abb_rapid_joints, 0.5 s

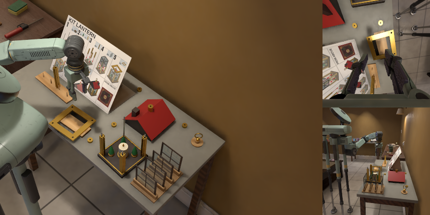R joints -72 106 63 125 61 102 49, 564 27 213, 0 0 -100, -95 32 0, 44. Torso joints 617. Base. Camera -303 -812 1504, 59 30 -75, 54 -84 8
MoveAbsJ [-71.8,105.9,63.0,124.9,60.8,101.5,48.8], vmax, fine, tool0;
g_MoveTo 44.3;
Set_torso [617.2];
Set_base [0.0,0.0,0.0];

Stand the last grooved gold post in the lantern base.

MoveAbsJ [-80.0,105.1,70.7,110.6,68.7,102.0,79.0], vmax, fine, tool0;
Set_torso [618.1];
Set_base [-0.1,0.0,0.0];
